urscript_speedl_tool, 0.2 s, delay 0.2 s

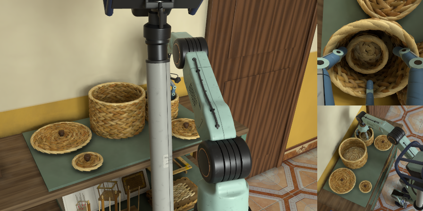R 31 620 1365, 0 100 0, -92 0 -40, 110, tips 0 -63 147, 55 31 148, -54 30 148. Base. Camera 717, 2 43 90, 100 -4 0

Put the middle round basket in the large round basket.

speedl(in_tool([0.014, -0.060, -0.214, 0.00, 0.00, 0.00]), a=5)
rq_move(23)
set_thumb([0.000, -0.007, -0.005])
set_index([0.008, 0.007, -0.004])
set_middle([-0.011, 0.005, -0.003])
set_base([0.000, 0.000, 0.00])
